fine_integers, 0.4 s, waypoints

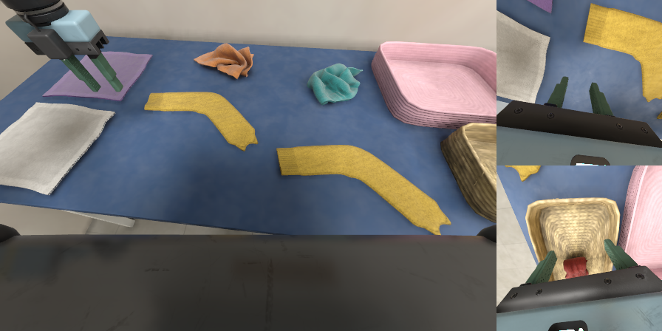R 399 -592 161, 1 -1 -100, 100 3 1, 90. L 550 321 140, 0 0 -100, 0 -100 0, 41. Base. Head 0 61. Camera 214 0 376, 48 0 -88, 0 -100 0
39932,-59154,16133,21802,22480,13,9040,55042,32068,13984,31400,55,-19,4129,0,0,0,9,10655

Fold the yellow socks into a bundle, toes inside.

42303,-48445,16152,20708,23564,75,8239,57307,32082,13498,31410,51,33,4129,4,8,1,6,10654
